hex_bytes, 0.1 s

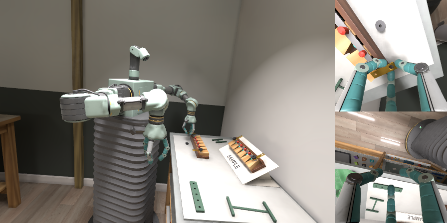R -29 348 696, 0 100 0, 26 0 97, 44, tips 0 -30 147, 26 15 147, -26 15 147. L 218 468 1429, 0 100 0, -100 0 -2, 21, tips 0 18 146, 16 -10 146, -16 -9 146. Base. Camera 547, 2 21 98, 100 -9 0

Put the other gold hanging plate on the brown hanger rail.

800800800800800800B098008008008008008008008008007F87F581C800800800F4E8008008007FE811802800800800800800800
